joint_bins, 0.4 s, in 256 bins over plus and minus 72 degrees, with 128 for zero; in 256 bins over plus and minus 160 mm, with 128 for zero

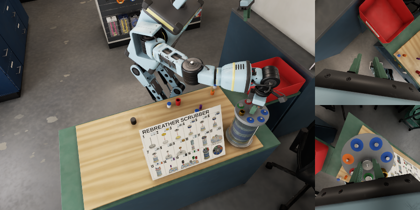R joints 122 29 -83 45 87 -99 13, 670 -329 282, 0 1 -100, 6 -100 -1, 28. L joints 148 67 -97 119 101 -92 45, 452 312 374, 25 -4 -97, -14 -99 0, 34. Torso joints 399. Base. Camera 596 -1059 1084, -34 53 -78, 87 49 -5

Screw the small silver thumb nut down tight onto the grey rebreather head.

128 128 128 128 128 128 129 52 128 128 128 128 128 128 128 80 128 128 128 128
